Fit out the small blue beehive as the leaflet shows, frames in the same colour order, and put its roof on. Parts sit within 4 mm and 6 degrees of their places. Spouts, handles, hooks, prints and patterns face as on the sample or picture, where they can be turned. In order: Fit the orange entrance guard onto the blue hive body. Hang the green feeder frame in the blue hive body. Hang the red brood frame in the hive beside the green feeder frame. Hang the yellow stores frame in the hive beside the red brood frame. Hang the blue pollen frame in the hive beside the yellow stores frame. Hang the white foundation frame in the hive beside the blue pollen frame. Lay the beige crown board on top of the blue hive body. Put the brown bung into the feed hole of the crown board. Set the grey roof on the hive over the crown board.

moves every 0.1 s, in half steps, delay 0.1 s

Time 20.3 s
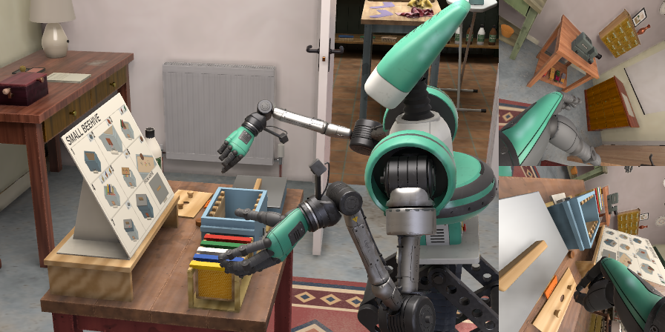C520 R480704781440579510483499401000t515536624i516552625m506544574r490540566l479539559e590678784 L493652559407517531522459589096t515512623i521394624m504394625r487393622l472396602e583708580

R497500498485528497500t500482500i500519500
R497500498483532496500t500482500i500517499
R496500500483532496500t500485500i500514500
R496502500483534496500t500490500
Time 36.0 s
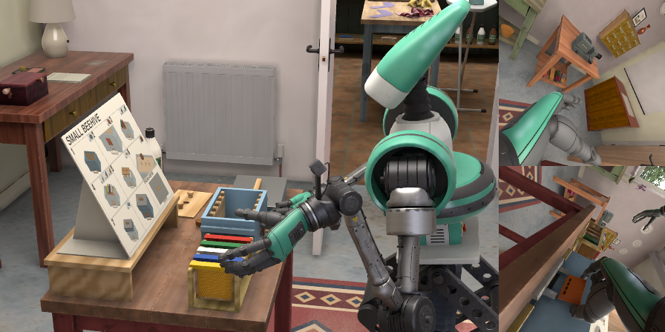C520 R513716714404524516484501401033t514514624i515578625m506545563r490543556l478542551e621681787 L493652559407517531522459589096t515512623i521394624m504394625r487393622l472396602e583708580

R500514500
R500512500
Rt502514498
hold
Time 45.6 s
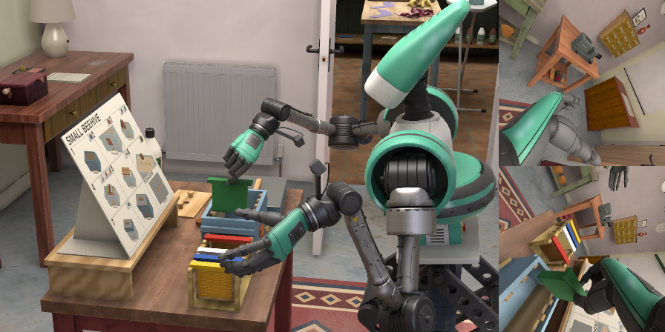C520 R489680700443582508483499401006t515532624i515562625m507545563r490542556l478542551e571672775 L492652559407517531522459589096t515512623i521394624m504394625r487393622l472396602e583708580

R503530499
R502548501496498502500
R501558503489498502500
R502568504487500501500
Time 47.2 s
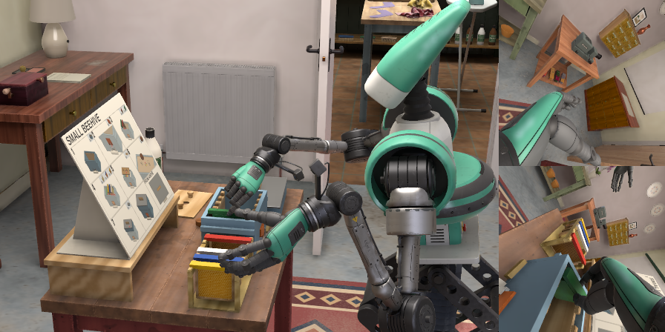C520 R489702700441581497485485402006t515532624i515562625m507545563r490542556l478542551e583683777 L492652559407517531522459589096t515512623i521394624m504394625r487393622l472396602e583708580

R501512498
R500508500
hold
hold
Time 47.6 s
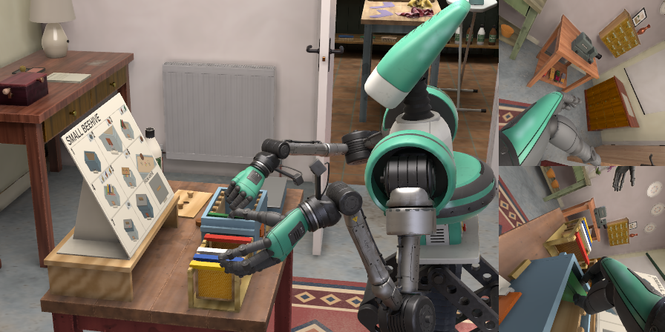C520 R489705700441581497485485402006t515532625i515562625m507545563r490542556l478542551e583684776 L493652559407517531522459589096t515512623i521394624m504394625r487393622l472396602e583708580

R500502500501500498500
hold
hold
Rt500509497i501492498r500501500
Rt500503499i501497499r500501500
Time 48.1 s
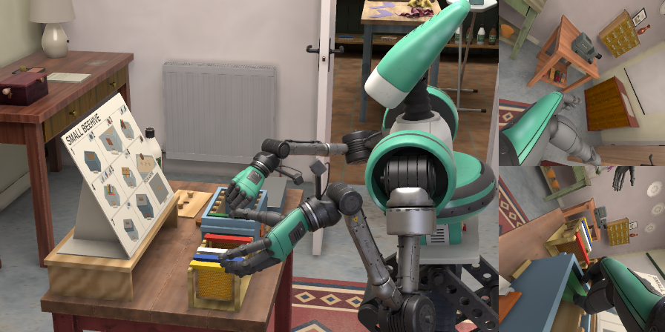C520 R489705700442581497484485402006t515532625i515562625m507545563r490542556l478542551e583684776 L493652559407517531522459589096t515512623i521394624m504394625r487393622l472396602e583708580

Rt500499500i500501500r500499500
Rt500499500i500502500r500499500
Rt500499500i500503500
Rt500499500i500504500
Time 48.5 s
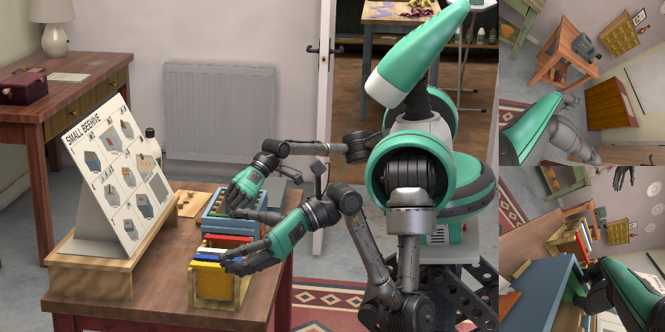C520 R489705700442581497485485402009t515530625i515562625m507545563r490542556l478542551e583684776 L493652559407517531522459589096t515512623i521394624m504394625r487393622l472396602e583708580

Rt500498500
Ri500505501
R499500497i499505501
R499484497i499506501
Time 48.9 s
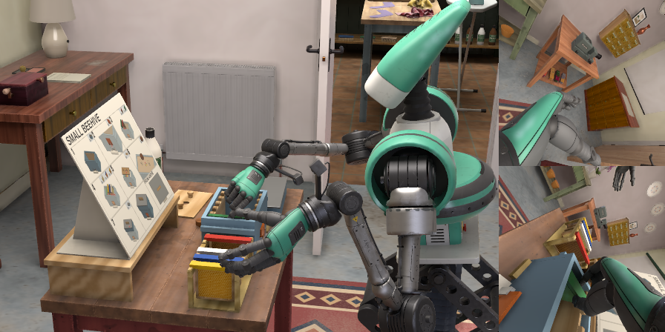C520 R489705700442581497485485402011t515528625i515563625m507545563r490542556l478542551e583684776 L493652559407517531522459589096t515512623i521394624m504394625r487393622l472396602e583708580

R500466496500500500500
R499460490i500503500
R500464478503500499500i500499500m500499504r500499502l500500502
R500474452506500499500i500497500m500498507r500499506l500499503
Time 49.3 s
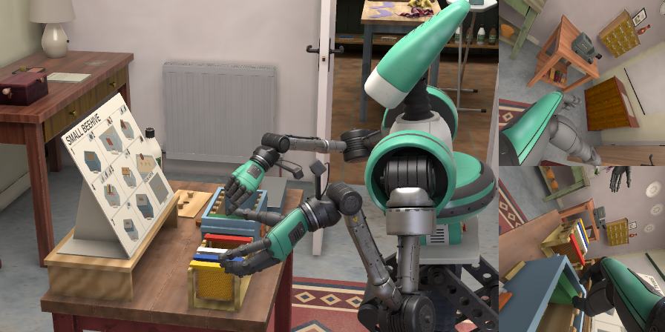C520 R489700699442581497485485402014t515528625i515569626m507545563r490542556l478542551e581682776 L493652559407517531522459589096t515512623i521394624m504394625r487393622l472396602e583708580

R498486425509500497500m500498508r500499505l501498506
R496494407512500496500m500500504l500499503
R497500401512500496500m499501504r500500502l501497504
R498508411511500498500m499500502r500500502l501498503
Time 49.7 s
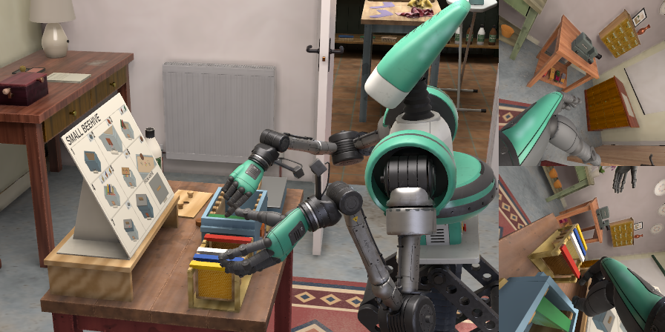C520 R489697685444583502485492402012t515527625i515566626m507543570r490541561l478540555e571682768 L493652559407517531522459589096t515512623i521394624m504394625r487393622l472396602e583708580

R500514426508500498500m500500502l501499503
R500518455506500499500m500500502r500500502
R500520481r500500502
R502516494r500500502l500501501
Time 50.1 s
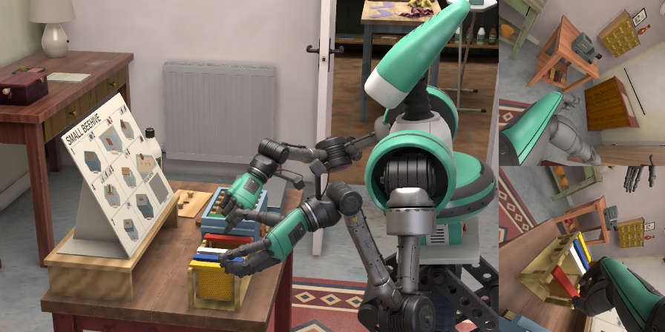C520 R489699669445583508484499401012t515527625i515566626m506543573r490541564l479538559e562683756 L492652559407517531522459589096t515512623i521394624m504394625r487393622l472396602e583708580

R501508498r500500502
R500502500
hold
hold
R500510500
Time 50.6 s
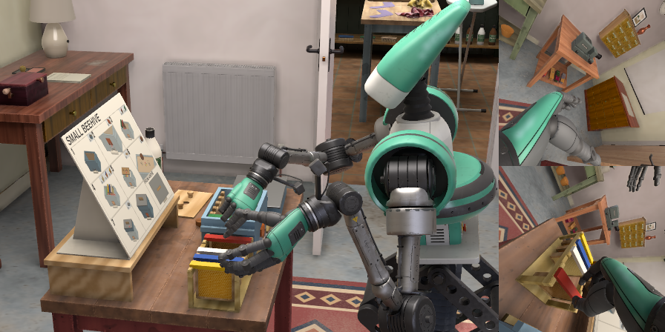C520 R489702668445583508484499401012t515527625i515566626m506543574r490541566l479539560e562684755 L493652559407517531522459589096t515512623i521394624m504394625r487393622l472396602e583708580

R499520502
R499524502
R500518500
R500510500
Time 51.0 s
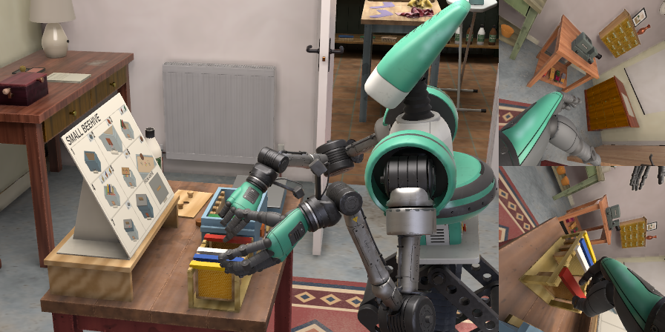C520 R488705668445583508484499401012t515527625i515566626m506543574r490541566l479539560e563685755 L493652559407517531522459589096t515512623i521394624m504394625r487393622l472396602e583708580

hold
hold
hold
Rt500506500i501493500
hold
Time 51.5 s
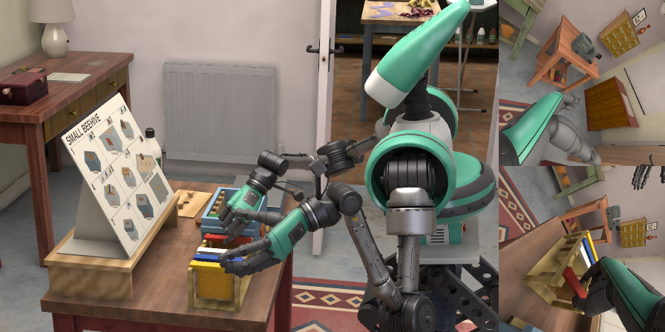C520 R488707668445583508484499401012t515528625i515566626m506543574r490541566l479539560e563685755 L493652559407517531522459589096t515512623i521394624m504394625r487393622l472396602e583708580

Rt500506500i501493500
Rt500503499i500495499
Rt501507497i501491497m500500499r500500499l500500499
Rt501512496i502487495m500500497r500500497l500500497
R500486500t501513496i502486495
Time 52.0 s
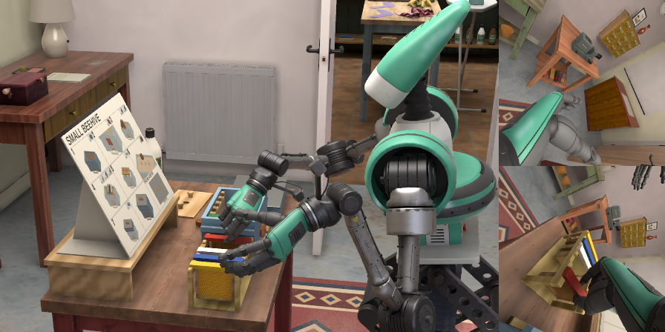C520 R488706668445583508484499401006t515531625i515562626m506543573r490541566l479539559e563685755 L493652559407517531522459589096t515512623i521394624m504394625r487393622l472396602e583708580

R502462501m500500497r500500497
R502438501m500500497r500500497l501501498e481470504
R500420500i502488496m500500497l501501498
R501410503m500500497r500500497l501501498
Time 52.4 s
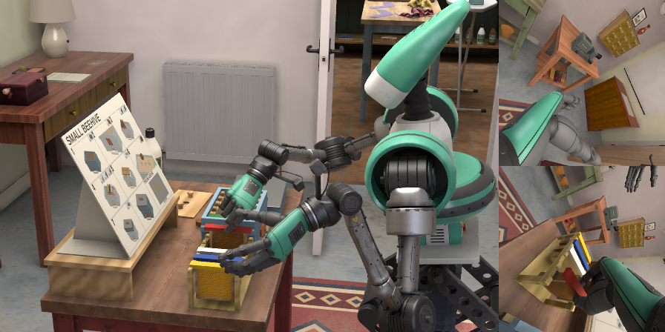C520 R488697668445583508484499401006t515531624i515561626m506544570r490541562l479540556e561682756 L493652559407517531522459589096t515512623i521394624m504394625r487393622l472396602e583708580

R501406510m500500497r500500497l500500498
R503410525
R502416544m500500497r499501497l500500498
R504426564
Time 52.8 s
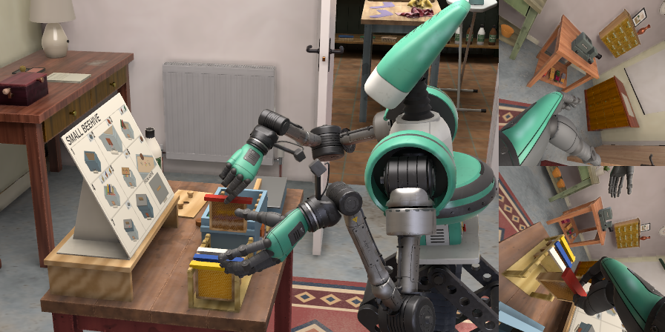C520 R489678672445583508485499401006t515531624i515561626m506544566r491540559l479540553e557674756 L492652559407517531522459589096t515512623i521394624m504394625r487393622l472396602e583708580

R505436581
R505450591m500501498r500501499l500501499
R507464597
R507486593
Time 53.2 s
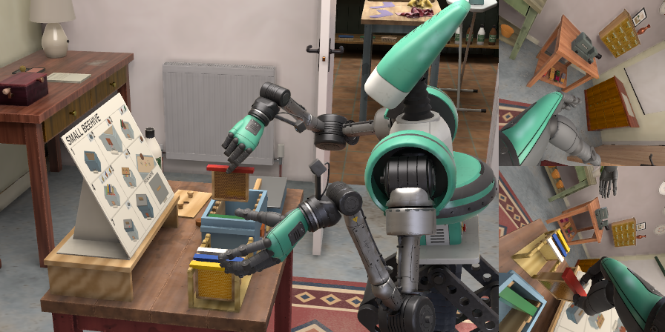C520 R490665690445583507485499401006t515531624i515561626m507544564r490542557l478541552e560668765 L492652559407517531522459589096t515512623i521394624m504394625r487393622l472396602e583708580

R506514583r500501499l500501499
R503540562
R501558539
R500560522
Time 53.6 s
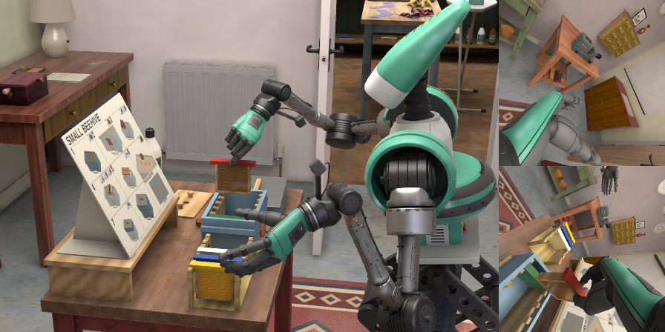C520 R490670706445583507485499401007t515531624i515561626m507545563r490543556l478542551e570670775 L493652559407517531522459589096t515512623i521394624m504394625r487393622l472396602e583708580

R501550510
R501532503
R502516501
R500506500
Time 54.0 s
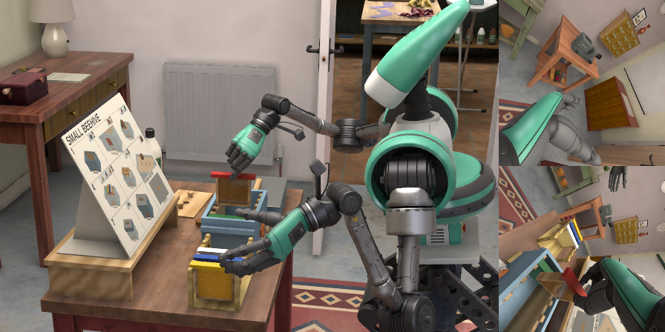C520 R490680708445583508485499401007t515531624i515561626m507545563r490543556l478542551e575675777 L493652559407517531522459589096t515512623i521394624m504394625r487393622l472396602e583708580

hold
hold
hold
R500514500
R500532500
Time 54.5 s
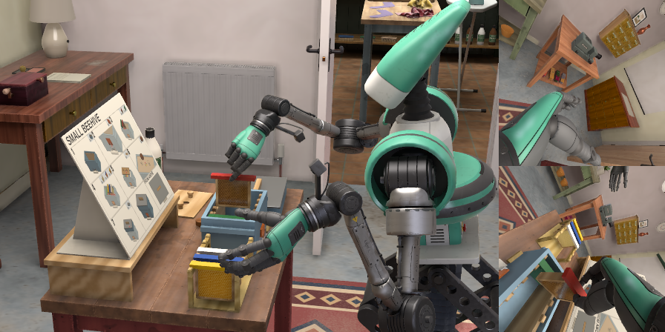C520 R490680708445583508485499401007t515531624i515561626m507545563r490543556l478542551e576676777 L492652559407517531522459589096t515512623i521394624m504394625r487393622l472396602e583708580

R500548500
R500558500498500499500
R500566500
R500566500
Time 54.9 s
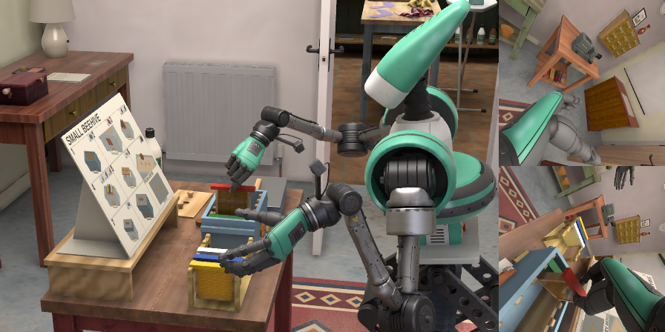C520 R490690708445583507484498401007t515531624i515561626m507545563r490543556l478542551e579679777 L492652559407517531522459589096t515512623i521394624m504394625r487393622l472396602e583708580

R500552500
R500534500
R502516501
R502506501
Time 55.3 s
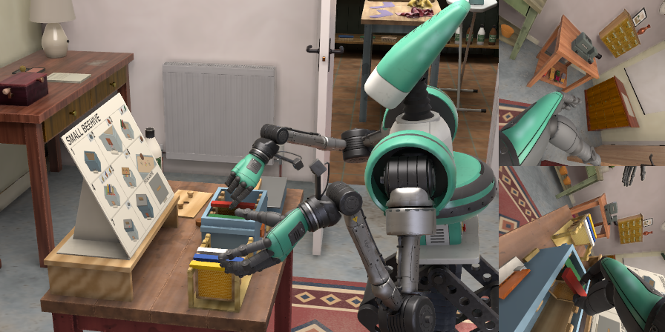C520 R490701708445583507484498401007t515531624i515561626m507545563r490543556l478542551e582683777 L492652559407517531522459589096t515512623i521394624m504394625r487393622l472396602e583708580

hold
hold
hold
R501508498500502500500
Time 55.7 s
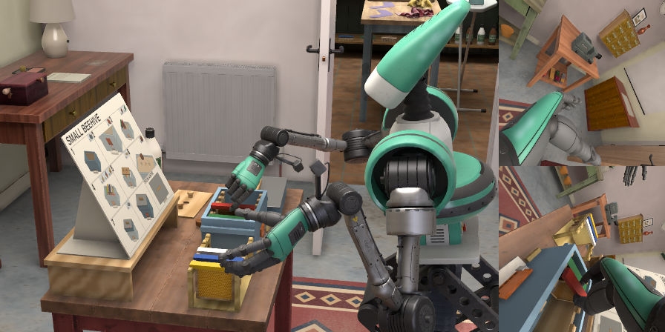C520 R490702708445583507484498401007t515531624i515561626m507545563r490543556l478542551e583683777 L493652559407517531522459589096t515512623i521394624m504394625r487393622l472396602e583708580

R501518498502502501500
R501522498
R500518500
R500512500
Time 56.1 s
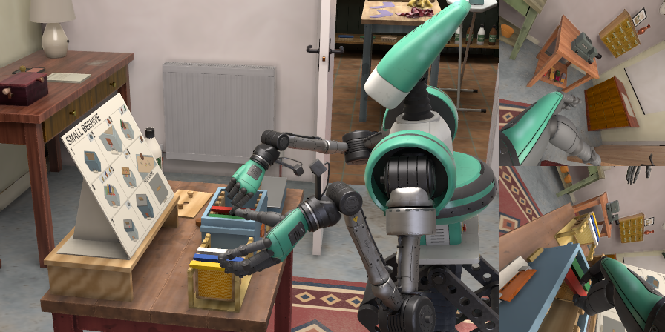C520 R490705708445583508483499401007t515531624i515561626m507545563r490543556l478542551e583684776 L493652559407517531522459589096t515512623i521394624m504394625r487393622l472396602e583708580

hold
hold
R500502500
hold
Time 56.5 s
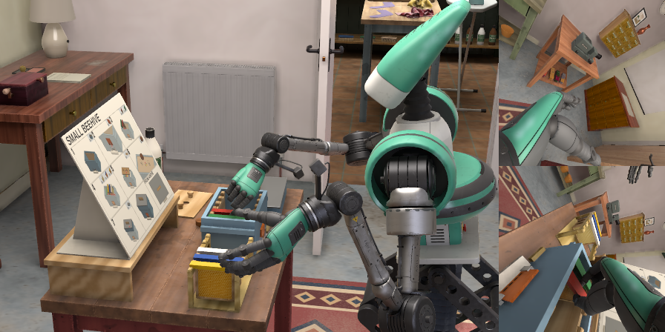C520 R490707708445583508483498401007t515531624i515561626m507545563r490543556l478542551e584685776 L493652559407517531522459589096t515512623i521394624m504394625r487393622l472396602e583708580

hold
Rt501510497i501491497
Rt500503499i500497499
Rt500499500i500501500
Rt500499500
Rt500499500i500502500
Rt500498500i499503500
Rt500497500i499504500
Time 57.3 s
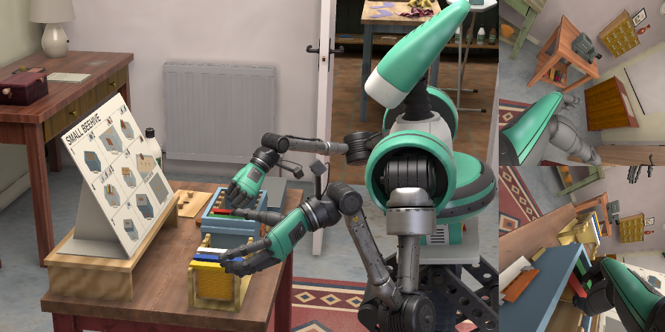C520 R490707708445583508483498401009t515529625i515562625m507545563r490543556l478542551e584685776 L493652559407517531522459589096t515512623i521394624m504394625r487393622l472396602e583708580

Ri499505500
Rt500499500i499505500
Ri499506500
R499498497t500501500
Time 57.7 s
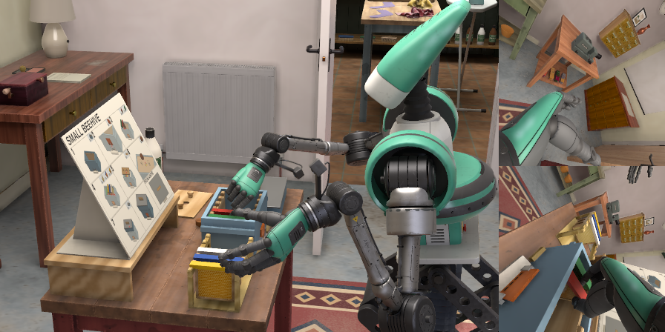C520 R490707708445583508483498401012t515526625i515563625m507545563r490543556l478542551e584685776 L493652559407517531522459589096t515512623i521394624m504394625r487393622l472396602e583708580

R499484497i499506501
R499466494i499506501
R499458487i500503501
R497462475i500499500m500499504r500498502l500499501
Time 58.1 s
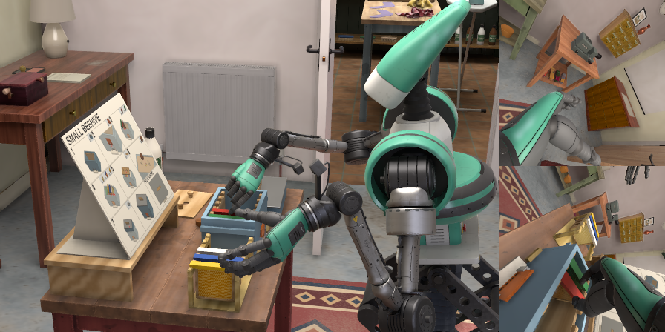C520 R490702707445583508483499401015t515527625i514569626m507545563r490543556l478542551e583684776 L492652559407517531522459589096t515512623i521394624m504394625r487393622l472396602e583708580

R495474449i500497500m500500506r500498506l501498505
R491486425501500503500i500497500m500500506r500500505l501497505
R490494408m500500503r500499504l500499504
R490496401501500503500m500500502r500500502l500500503
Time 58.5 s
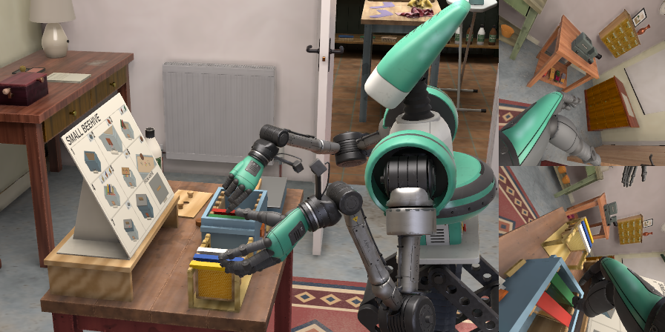C520 R489698695444583508484499401013t515527625i515567626m507544569r490541561l479540555e576684771 L493652559407517531522459589096t515512623i521394624m504394625r487393622l472396602e583708580

R489498398501500503500m500500502r500500502l500500503
R489500398500500504500r500500502l500500502
R491500399m500500502r500500502
R491498399501500503500m499500502r500500502l501500501
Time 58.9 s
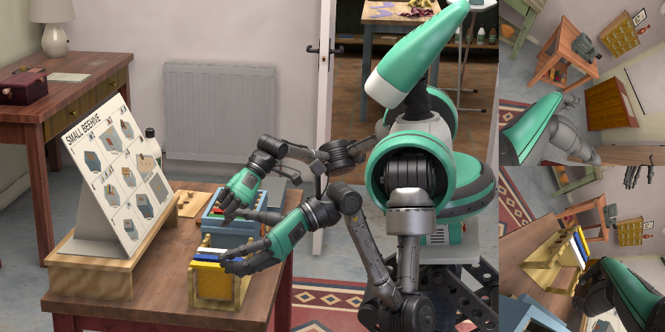C520 R487697673443582509483499401013t515527625i515566626m507544571r490541564l478540558e565685757 L492652559407517531522459589096t515512623i521394624m504394625r487393622l472396602e583708580

R489498398501498503500m499500502r500500502
R488500400500498504500m500500502
R490500401m500500502l500499501
R492500402500500504500e472482425
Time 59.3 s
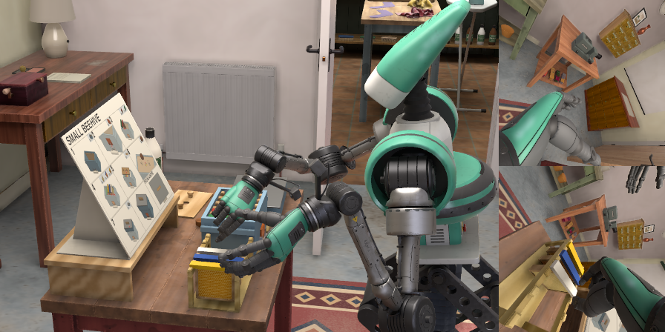C520 R484697648442581509484499401013t515527625i515566626m506544573r490541566l479539559e555684736 L492652559407517531522459589096t515512623i521394624m504394625r487393622l472396602e583708580

R491504411e471468441
R492512428e475462458
R494520458499498502500e485474479
R496522483e493488496
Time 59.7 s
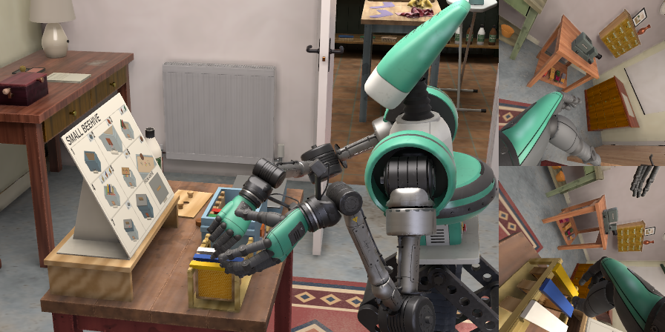C520 R483699633440580509484499401013t515527625i515566626m506544574r490541566l479539560e550678727 L492652559407517531522459589096t515512623i521394624m504394625r487393622l472396602e583708580

R499516497499500502500e497492505
R500506500e496488507
Re494486506
hold
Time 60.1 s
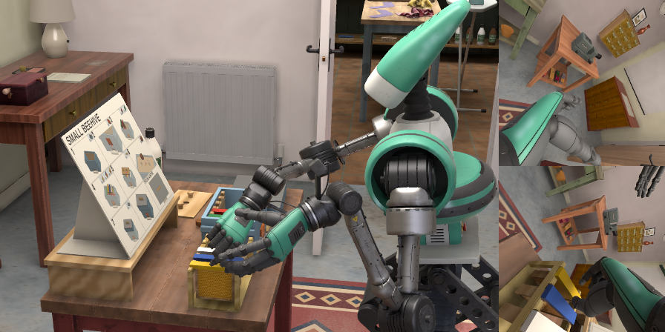C520 R482702632440579509484499401013t515527625i515566626m506544574r490541566l479539560e549675727 L492652559407517531522459589096t515512623i521394624m504394625r487393622l472396602e583708580

hold
hold
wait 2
R501510503e496492507
R501518503e496488509
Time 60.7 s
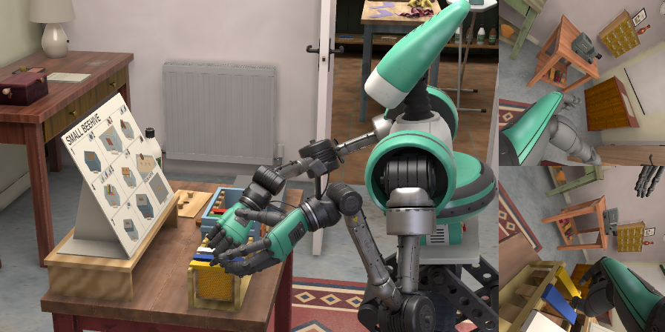C520 R483702632440579509484499401013t515527625i515566626m506544574r490541566l479539560e549675727 L493652559407517531522459589096t515512623i521394624m504394625r487393622l472396602e583708580

R501520503e497490508
R502516501e498494503
R502512501499500497500t501500500
hold
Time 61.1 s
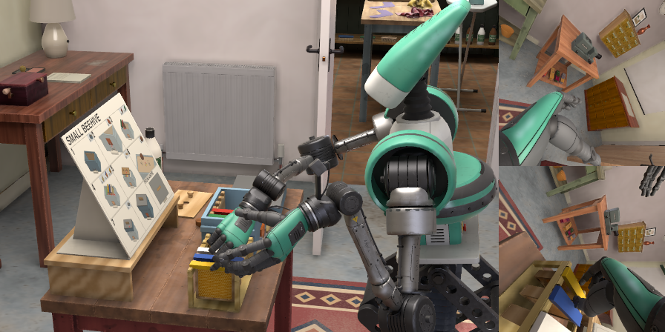C520 R483706632440579509484499401011t514529624i515566626m506544574r490541566l479539560e548673729 L493652559407517531522459589096t515512623i521394624m504394625r487393622l472396602e583708580

Rt502498500
Rt502497501
Rt502500501i501495500
Rt502503501i501493500
Rt502504500i501493499
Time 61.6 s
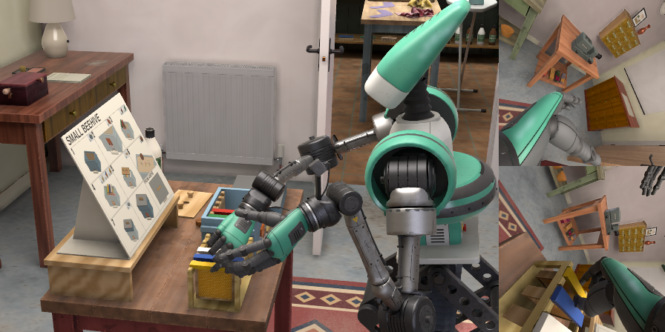C520 R483706632441580509484499401009t514530624i515565626m506544574r490541566l479539560e548673729 L493652559407517531522459589096t515512623i521394624m504394625r487393622l472396602e583708580

Rt501501500i500496499
Rt501506498i501493498m500500499r500500499l500500499
Rt501510497i501489497m500500497r500500497l501500497
R500496500t502512496i502487496
R500474500m500500497r500500497l501501497e488468507
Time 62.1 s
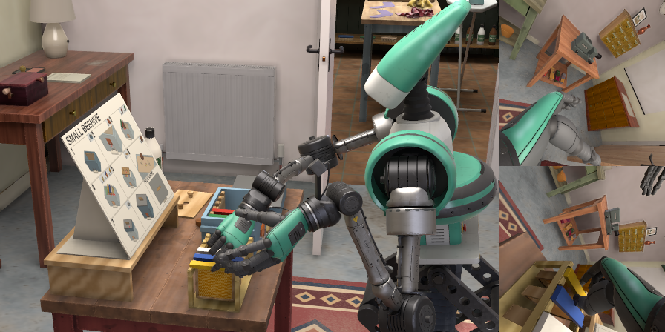C520 R483706632441580509484499401006t514532624i515562626m506544573r490541565l479539559e548673729 L492652559407517531522459589096t515512623i521394624m504394625r487393622l472396602e583708580

R498446499m500500497r500500497l501500497e479434510
R498422499t501511497m500500497e476410511
R501410498m500500497r500500497l500500498e480396509
R502404501m500500497r500500497l500500498e489400510
